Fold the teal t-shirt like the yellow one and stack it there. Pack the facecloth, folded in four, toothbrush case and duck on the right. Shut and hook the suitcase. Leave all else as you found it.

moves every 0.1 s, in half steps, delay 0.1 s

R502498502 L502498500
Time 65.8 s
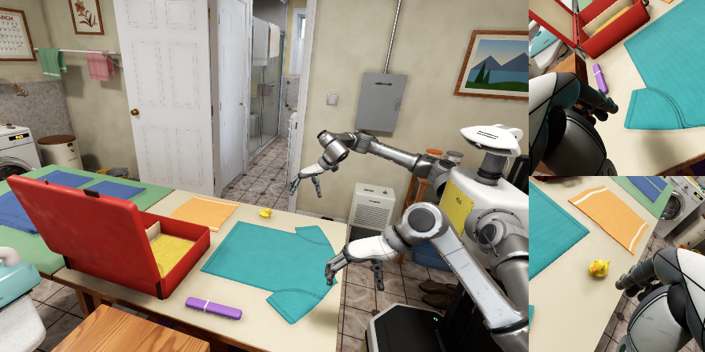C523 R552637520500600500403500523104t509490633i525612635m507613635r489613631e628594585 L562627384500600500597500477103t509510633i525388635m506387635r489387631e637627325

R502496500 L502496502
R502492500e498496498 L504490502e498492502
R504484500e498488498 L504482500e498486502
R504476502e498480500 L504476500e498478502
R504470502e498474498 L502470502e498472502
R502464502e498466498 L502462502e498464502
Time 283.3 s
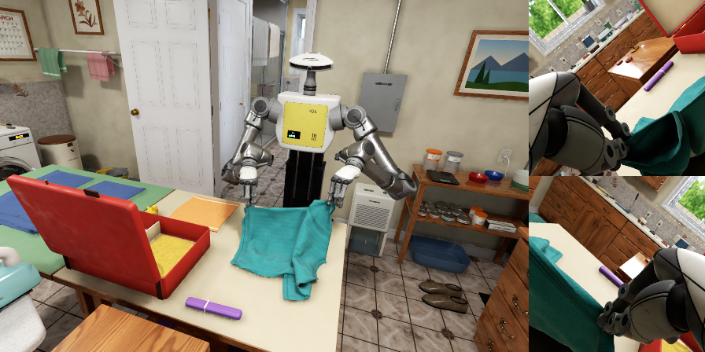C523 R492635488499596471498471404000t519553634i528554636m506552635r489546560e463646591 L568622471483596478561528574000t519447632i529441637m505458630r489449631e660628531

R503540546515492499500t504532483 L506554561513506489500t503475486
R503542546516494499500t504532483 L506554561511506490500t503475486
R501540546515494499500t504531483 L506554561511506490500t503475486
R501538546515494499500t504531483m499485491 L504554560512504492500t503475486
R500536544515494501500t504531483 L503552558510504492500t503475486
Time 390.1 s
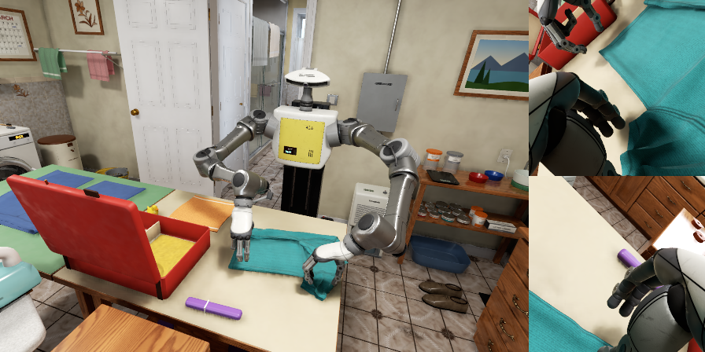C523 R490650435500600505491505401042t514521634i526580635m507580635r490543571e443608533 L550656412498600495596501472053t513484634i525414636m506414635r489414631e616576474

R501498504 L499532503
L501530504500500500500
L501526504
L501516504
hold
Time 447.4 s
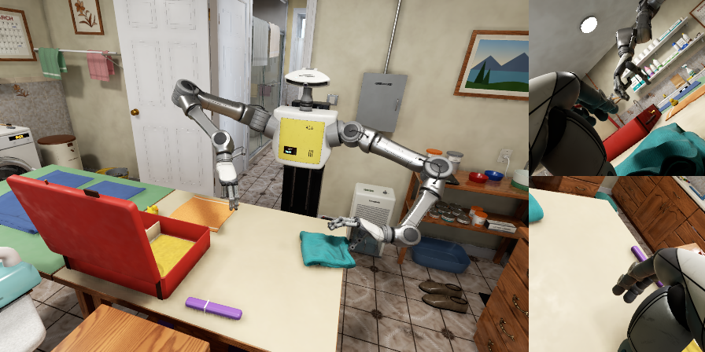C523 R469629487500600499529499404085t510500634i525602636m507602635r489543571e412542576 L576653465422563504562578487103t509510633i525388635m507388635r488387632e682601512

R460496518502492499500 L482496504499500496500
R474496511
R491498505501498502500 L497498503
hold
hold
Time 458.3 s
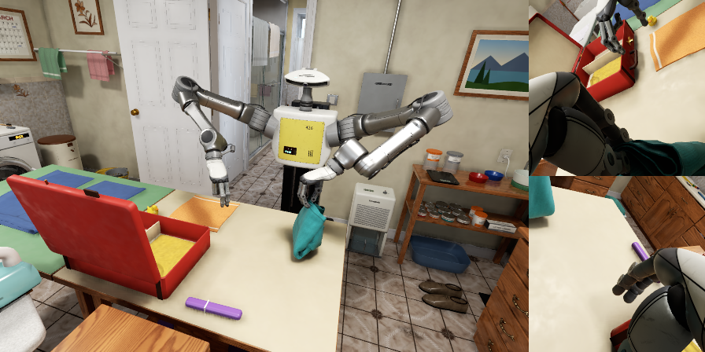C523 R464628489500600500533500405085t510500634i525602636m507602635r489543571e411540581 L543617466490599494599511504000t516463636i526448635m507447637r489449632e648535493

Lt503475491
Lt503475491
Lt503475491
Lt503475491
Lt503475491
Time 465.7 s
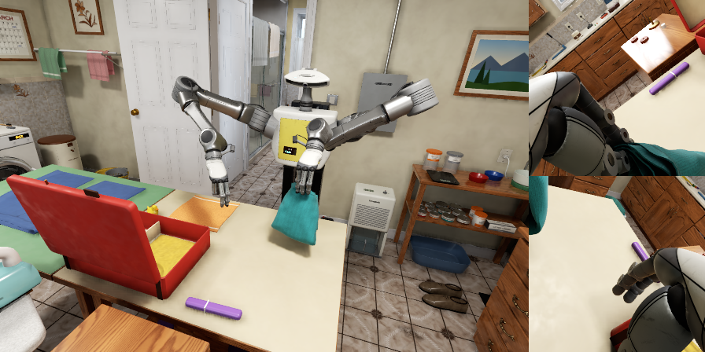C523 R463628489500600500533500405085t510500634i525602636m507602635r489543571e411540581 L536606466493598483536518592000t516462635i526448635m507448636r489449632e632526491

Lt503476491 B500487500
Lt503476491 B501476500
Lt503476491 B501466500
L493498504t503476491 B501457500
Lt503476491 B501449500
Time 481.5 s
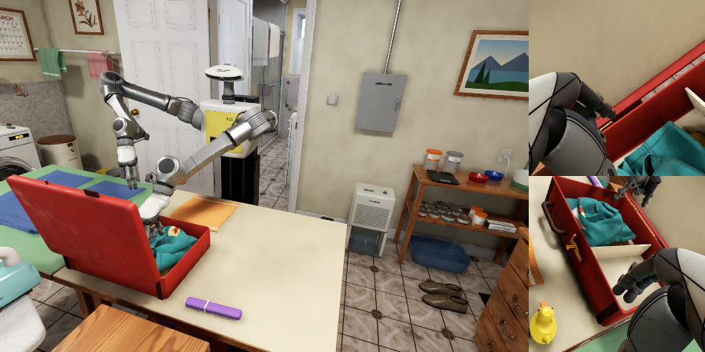C523 R365628519500600500533500406085t510500634i525602636m507602635r489543571e313540611 L413636429498600494534507594071t509509633i517389635m506454585r488457577e493558507

Lm500499497r501499497
hold
hold
L504498505499504498500t501495501i500508502
L505496509497510497500t501493501i500510501
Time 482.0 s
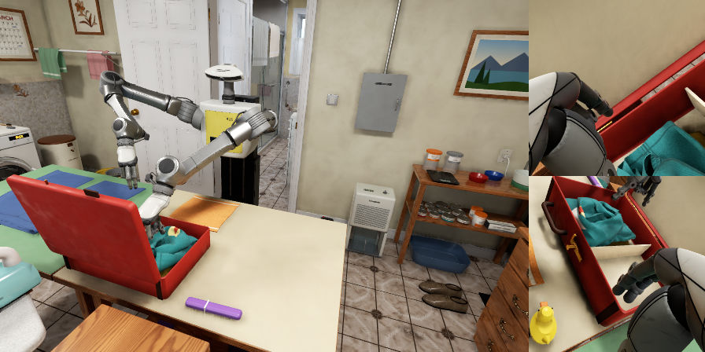C523 R365628519500600500533500406085t510500634i525602636m507602635r489543571e313540611 L413636429498600494534507594073t509510633i517388634m506453581r489456572e493558507

L506496511497514497500
L506496513497516497500t501496500i500504500
L505496513499518496500t501497500i500505500
L505496513499520496500t501496500i500506500
L505494513499522496500t501496500
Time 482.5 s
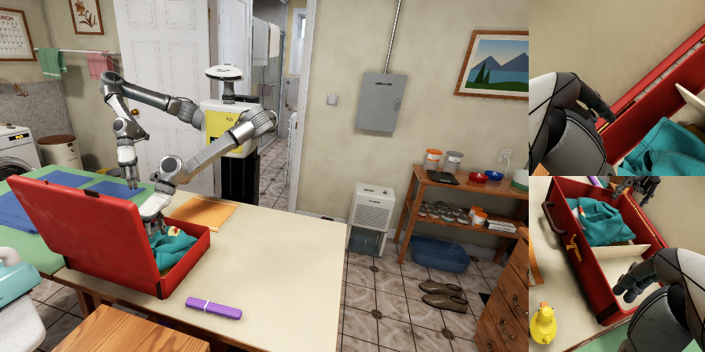C523 R365628519500600500533500406085t510500634i525602636m507602635r489543571e313540611 L414635432501600491548507587057t510501634i517402635m506453581r489456572e496556507

L507496515497522497500t501496500i500505500e506492500
L506496517497522497500t501496500i500506500e507490502
L506496517496524495500t501496500
L506498517498526494500t501496500i500505500
L507498515498526494500t501496500i500505500
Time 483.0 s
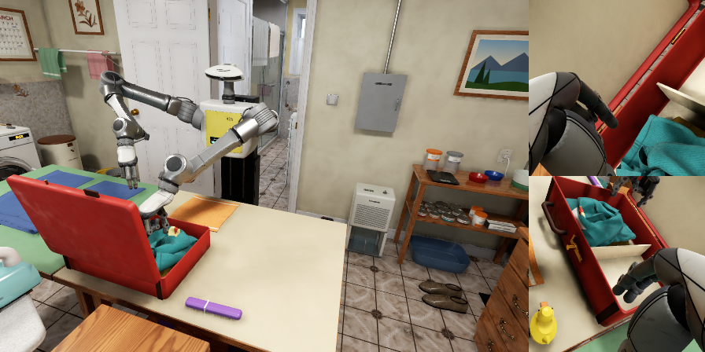C523 R365628519500600500533500406085t510500634i525602636m507602635r489543571e313540611 L415635435502599488564508577048t511495634i517409635m506453581r489456572e500553507

L507498515496528495500t501496500i500505500
L506498517496528495500t501496500i500505500
L506498517496528495500t501496500i500505500
L506496517496530493500i499505500
L505498515496530493500t500497500i499505500
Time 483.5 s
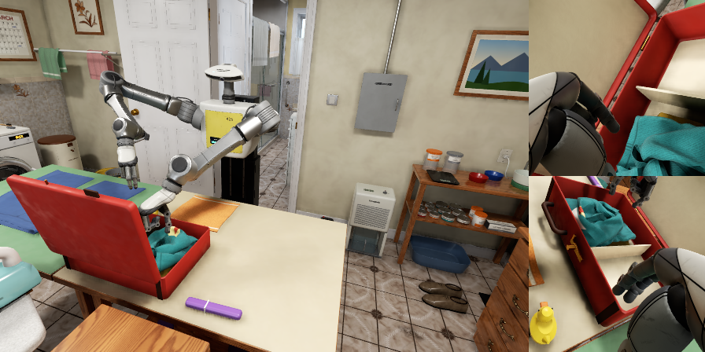C523 R365628519500600500533500406085t510500634i525602636m507602635r489543571e313540611 L416635438504599484581506558038t512489634i517417635m506453580r489456572e502551507

L505498515497530492500t501497500i500505500
L505500515496530495500i500505500
L506500517495530497500t500497500i500505500
L508504516493530498500t501496500i500505500
L507504515493530498500t501496500i500505500
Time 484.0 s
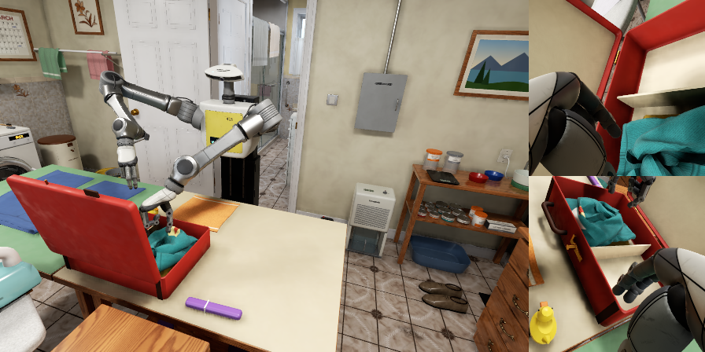C523 R365628519500600500533500406085t510500634i525602636m507602635r489543571e313540611 L416635441503597478595504532030t513484634i516424636m506453580r489456572e505552507

L506506513493530498500t501496500i500505500e513522495
L505508513493528498500t501495500i500505500e513528494
L505506513493528498500t501495500i500505500e515532493
L506510513493526498500t501495500i500505500e516538492
L506510511493526498500t501496500i500506500
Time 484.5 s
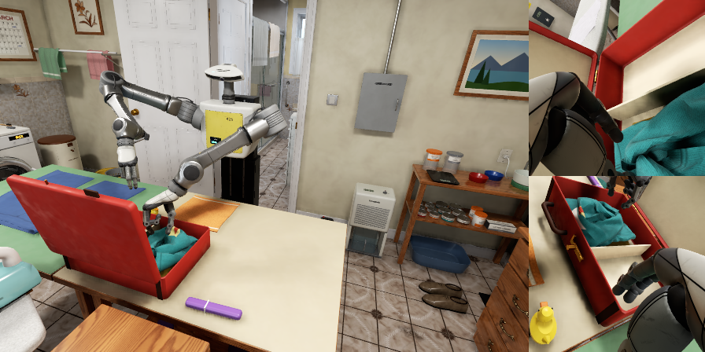C523 R365628519500600500533500406085t510500634i525602636m507602635r489543571e313540611 L417637443499596472600504509020t514478634i517430636m506453580r489456572e510557506

L506512511493526498500t501496500i500506500
L505510509495524498500t501496500i501506500
L504510507496522499500t501496500i501505500
L503510508496520499500t500496501i500503500
L504510507496520499500t501496501
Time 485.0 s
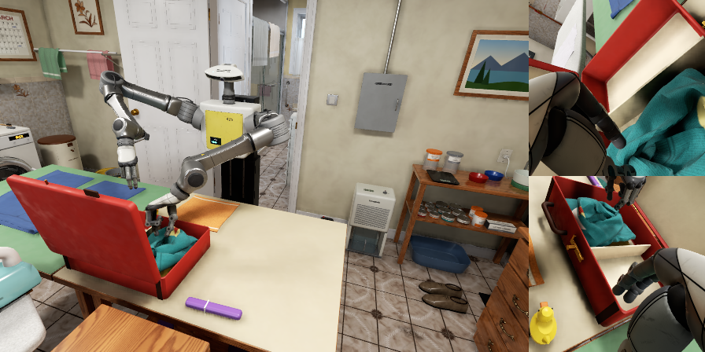C523 R365628519500600500533500406085t510500634i525602636m507602635r489543571e313540611 L417640445494594467599502487010t515472634i518439636m506453580r489456572e513565505

L504508507495518497500t501495500
L504508507496518499500t501493500
L502506506496516499500t501493500
L502508506496512499500t501494500
L501502504497508499500t500498499i500501499
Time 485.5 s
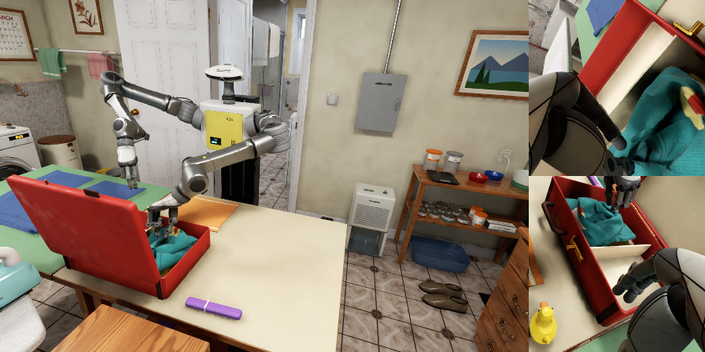C523 R366628519500600500533500406085t510500634i525602636m507602635r489543571e313540611 L418643446489593465596500472001t516464635i517440636m506453580r489456572e514571504

Lt500495498i501505498m500500499r500500499
Lt500497500i500499500m501500500r500501500
hold
Lt500500501i500497501
hold
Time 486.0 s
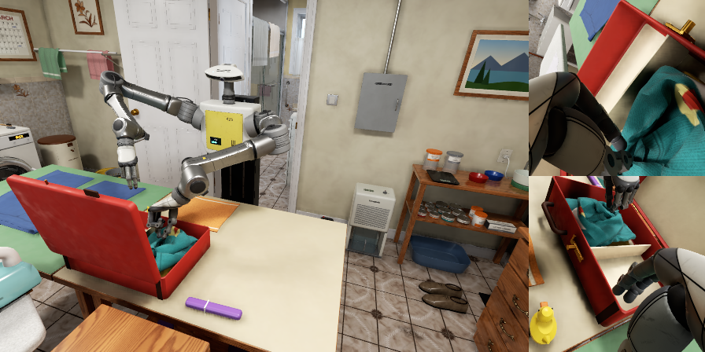C523 R365628519500600500533500406085t510500634i525602636m507602635r489543571e313540611 L418643446489593464595500470000t517459634i518439636m507453580r489457572e514571504

Lm499500500
L501500502r500499500
hold
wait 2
L503504501
L502514499
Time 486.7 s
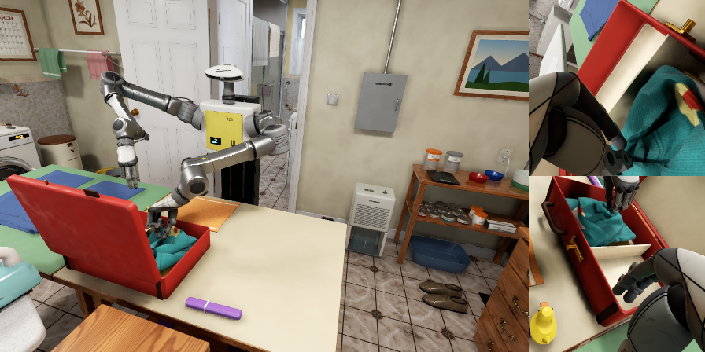C523 R365628519500600500533500406085t510500634i525602636m507602635r489543571e313540611 L418643446489593464595500470000t517459634i518439636m506453580r489456572e514572504

L499522498e485520499
L499526498e485522499
L501528497e485522499
L503530497
L501524497
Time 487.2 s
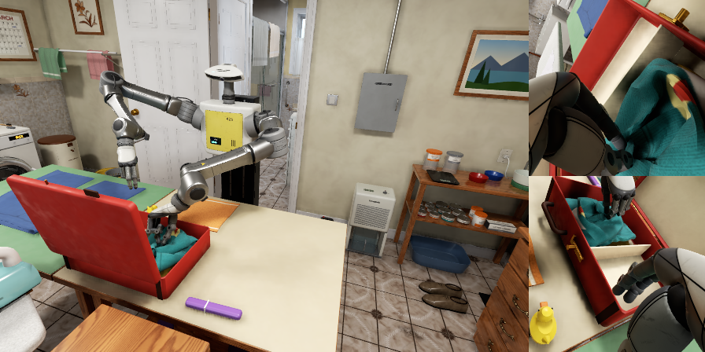C523 R365628519500600500533500406085t510500634i525602636m507602635r489543571e313540611 L417650445489593464595500470000t517459634i518439636m506453580r489456572e512576504

L502520499
hold
L503502501
hold
hold
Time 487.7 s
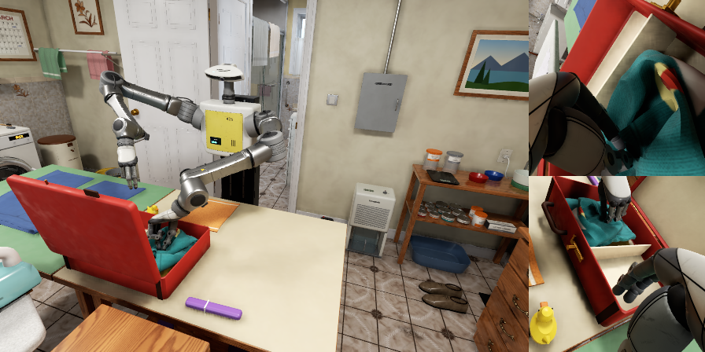C523 R365628519500600500533500406085t510500634i525602636m507602635r489543571e313540611 L417653444489593464595500470000t517459634i518439636m506453580r489456572e511578504

hold
Lt500502500i499498500
Lt499505500i499495500
L503498501t499509500i499491500
Lt498511500i499489500
Lt498511500i499488500
Lt498511500i499488500
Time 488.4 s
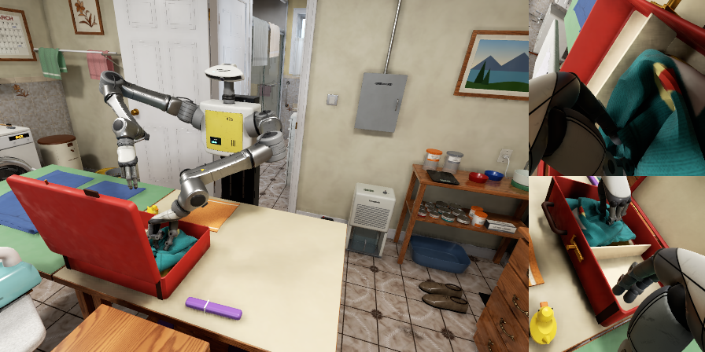C523 R365628519500600500533500406085t510500634i525602636m507602635r489543571e313540611 L417653444489593464595500470016t515472634i517427635m506453580r489456572e511578504

Lt498511500i499488500
Lt498511499i500488500
Lt498512499i500489500
Lt498512500i500489500
Lt498512500i500489500
